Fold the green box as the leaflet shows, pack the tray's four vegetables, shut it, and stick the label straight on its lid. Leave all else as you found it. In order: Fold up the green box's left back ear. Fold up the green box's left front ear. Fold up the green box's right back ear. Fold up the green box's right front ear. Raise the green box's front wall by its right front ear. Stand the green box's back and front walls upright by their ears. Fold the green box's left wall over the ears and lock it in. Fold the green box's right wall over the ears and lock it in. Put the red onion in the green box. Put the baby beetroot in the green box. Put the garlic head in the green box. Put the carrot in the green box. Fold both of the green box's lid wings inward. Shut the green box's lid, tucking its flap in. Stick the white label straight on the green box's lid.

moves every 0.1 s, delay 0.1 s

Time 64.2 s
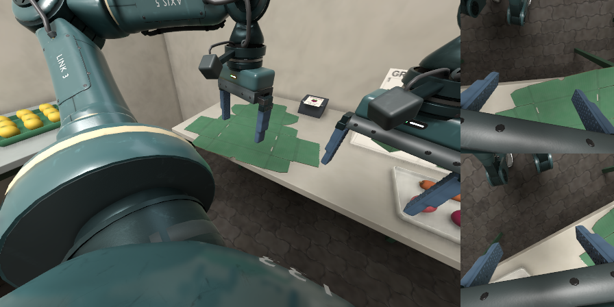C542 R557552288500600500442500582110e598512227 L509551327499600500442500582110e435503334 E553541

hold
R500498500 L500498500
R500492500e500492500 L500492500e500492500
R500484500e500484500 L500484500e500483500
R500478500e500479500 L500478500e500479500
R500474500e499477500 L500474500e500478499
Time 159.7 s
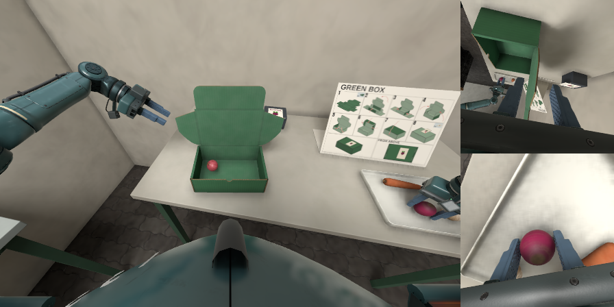C545 R661625303511599509438500578048e637543232 L449575367577564501503496600040e393546293 E500545

R500500500500500500497
hold
R500500500500500500497
hold
R500489500
R500469500
R500466500
R500483500
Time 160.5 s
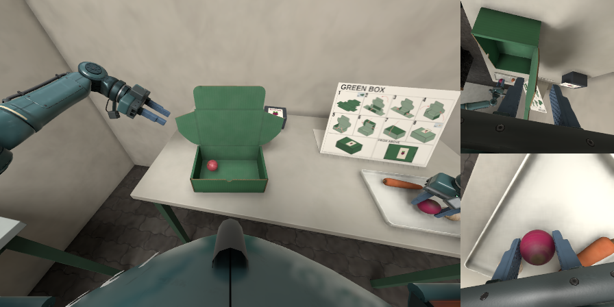C545 R661619303511599509438500578045e636543230 L449575367577564501503496600040e393546293 E500545

R500497500
hold
hold
hold
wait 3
R480487505500495500500
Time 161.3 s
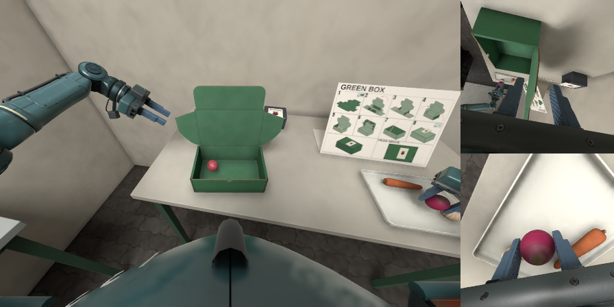C545 R661614303511599509438500578045e636543228 L449575367577564501503496600040e393546293 E500545

R458476511500490500500
R447480513500489500500
R443489514500490500500
R444495515500491500500
R443496515500492500500
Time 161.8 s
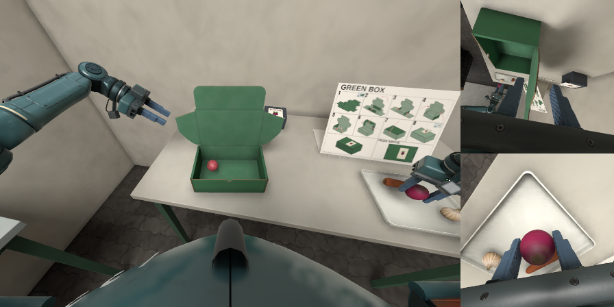C545 R643607308510599510428500569045e637542230 L449575367577564501503496600040e393546294 E500545

R443497515500492500500
R443497515500491500500
R443496515500491501500e496494535 Le499500500
R443496515500492501500e493491538
R443495515500492500500e490490542
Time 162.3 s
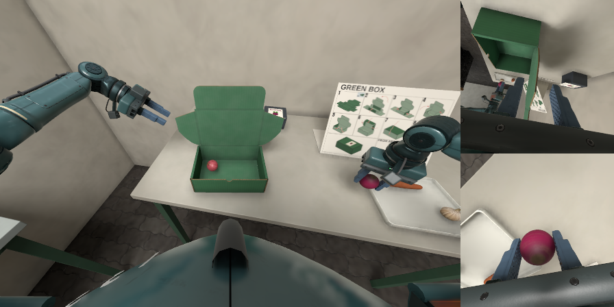C545 R608605318508599512416500555045e636540245 L449575367577564501503496600040e393546293 E500545

R442497514500492500500
R443496515500492500500
R443496515500491501500
R443496515500491501500e474494545
R442497514500492500500e468493546
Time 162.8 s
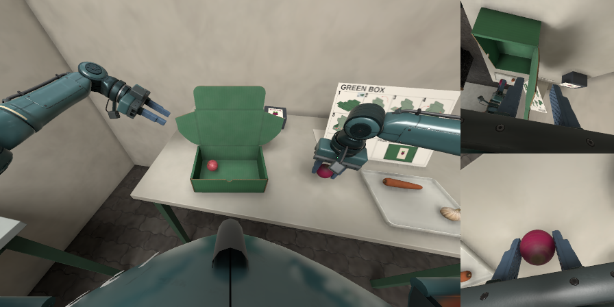C545 R576602327506599513409500541045e627536270 L449575367577564501503496600040e393546293 E500545

R442496515500492500500e464494544
R443496516500491501500e461496540
R444497516501491501500e459498536
R443499516501491500500e454497534
R442500517500491500500
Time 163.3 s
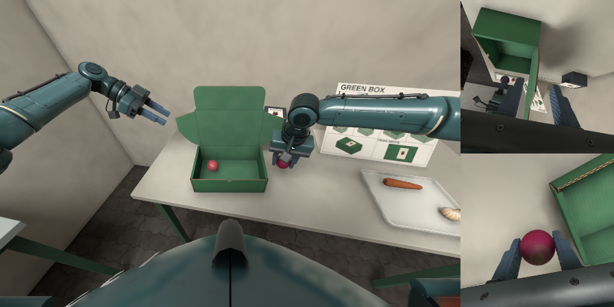C545 R545601336504599513403500526045e607533294 L449575367577564501503496600040e393546293 E500545

R443499517500491501500
R444499516500491501500
R446502517500491500500e450503517
R451516517501492500500e452509513
R463532516501494501500
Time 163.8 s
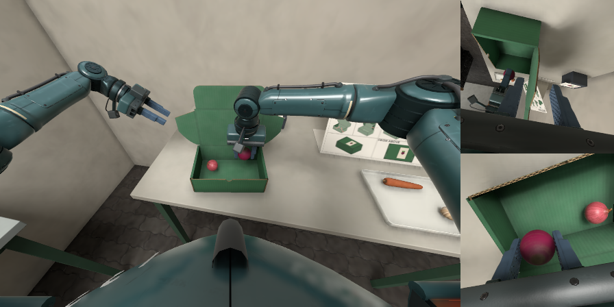C545 R516600345502599513401500511045e579534308 L449575367577564501503496600040e393546294 E500545

R480546513500496501500
R494552510
R501540507
R502524504501500500513
R502510501
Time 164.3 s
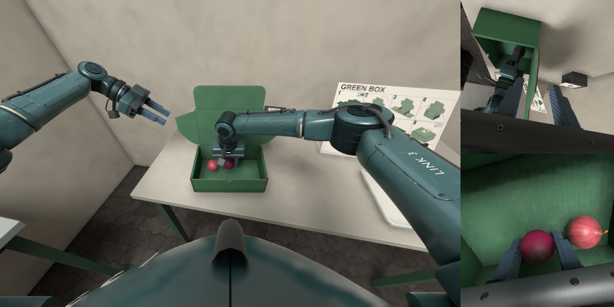C545 R503622352500599513400500503045e566548311 L449575367577564501503496600040e393546293 E500545

R501503500
hold
hold
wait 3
R501500500
hold
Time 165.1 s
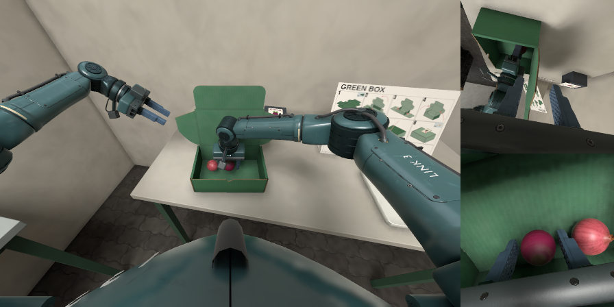C545 R503625353500599514400500503058e565549311 L449575367577564501503496600040e393546293 E500545

hold
R500499500
hold
R500496500e501494500
R500474497e505483501
R502451493e511471501
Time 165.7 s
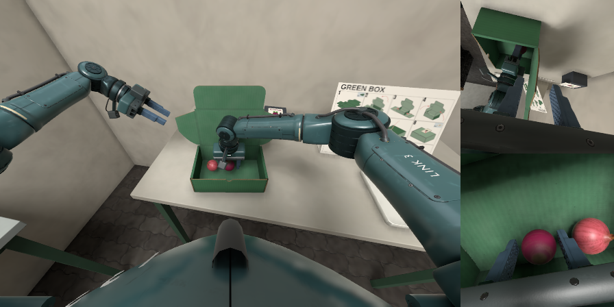C545 R503625353500599514400500503058e566548311 L449575367577564501503496600040e393546293 E500545

R510444489500501500500e520466498
R522451486
R539470484499502500500
R553489483499503500500
R559498482500504500500
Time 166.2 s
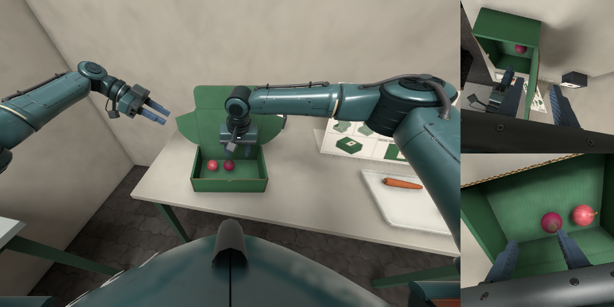C545 R513600346500599514400500504058e580534308 L449575367577564501503496600040e393546294 E500545

R560500482500503499500e553496475
R560500482499503499500e552497470
R559500482499503500500e550500465
R560502483499503500500e545502462
R560501484499502499503e544503457
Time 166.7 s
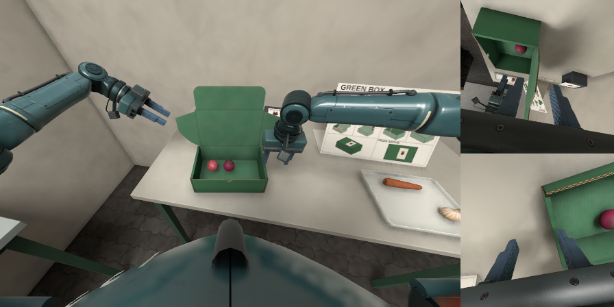C545 R545599336501599514401499510058e609533293 L449576367577564501503496600040e393547293 E500545

R559501484500501499500e538504455
R559502483500501500500e535506451
R559502483499501500500e531507448
R559501484e524507450
R559501484500502500500e518509451
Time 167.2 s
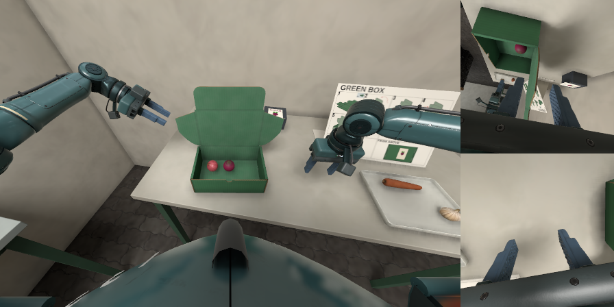C545 R575600327501599514401499513061e629536266 L449576367577564501503496600040e393547293 E500545

R559501484
R559502484
R560502484499501499503
R559502484499502499500
R559501484
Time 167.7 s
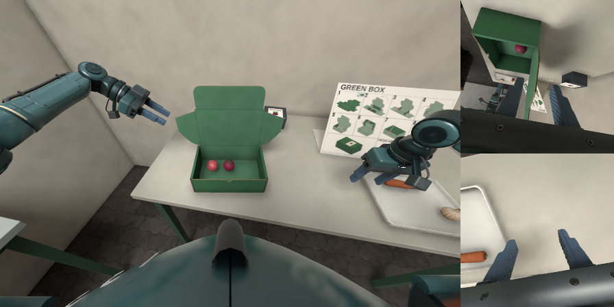C545 R611601316502599514401500515063e636541239 L449575367577564501503496600040e393546293 E500545

R559501484500501500500
R558501485500501500500
R559501485e498505483
R559501484500501499503e498507488
R558501484
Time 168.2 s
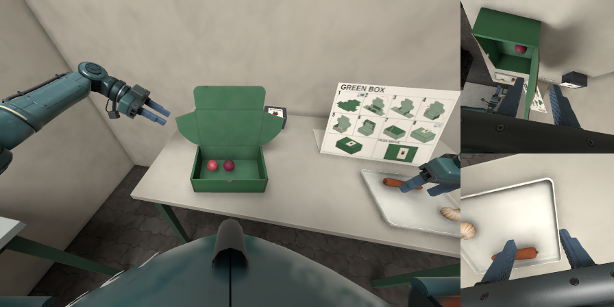C545 R640601308502599514402500517064e636543225 L449575367577564501503496600040e393546293 E500545

R559502484500501500500
R559502484500502500500
R555501486
R533500492
R512500498
